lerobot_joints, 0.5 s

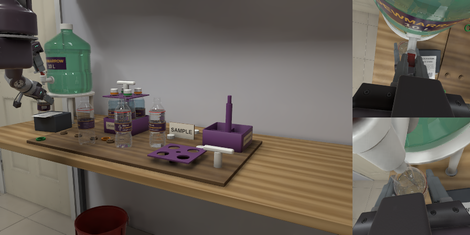R joints -41 84 16 41 70 -35 -31, 640 146 123, 85 4 -52, -6 -98 -18, 59. L joints -2 40 16 82 16 21 -28, 611 137 276, 36 -11 -93, -29 -96 0, 17. Torso joints 834. Base. Camera -576 -764 315, 96 20 -20, 20 -98 0
{"right_j1.pos": -41.0, "right_j2.pos": 84.5, "right_j3.pos": 15.8, "right_j4.pos": 41.0, "right_j5.pos": 69.5, "right_j6.pos": -34.6, "right_j7.pos": -31.4, "right_grip.pos": 63, "left_j1.pos": -2.5, "left_j2.pos": 39.7, "left_j3.pos": 15.6, "left_j4.pos": 82.3, "left_j5.pos": 16.3, "left_j6.pos": 21.3, "left_j7.pos": -28.3, "left_grip.pos": 18, "t1.pos": 833.7, "forward.pos": 0.0, "left.pos": 0.0, "turn_left.pos": 0.0}

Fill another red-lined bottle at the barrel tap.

{"right_j1.pos": -41.0, "right_j2.pos": 84.4, "right_j3.pos": 15.9, "right_j4.pos": 41.0, "right_j5.pos": 69.4, "right_j6.pos": -34.7, "right_j7.pos": -31.2, "right_grip.pos": 60, "left_j1.pos": -2.8, "left_j2.pos": 41.6, "left_j3.pos": 13.9, "left_j4.pos": 79.3, "left_j5.pos": 14.5, "left_j6.pos": 23.8, "left_j7.pos": -26.1, "left_grip.pos": 15, "t1.pos": 834.0, "forward.pos": -0.1, "left.pos": 0.1, "turn_left.pos": 0.0}
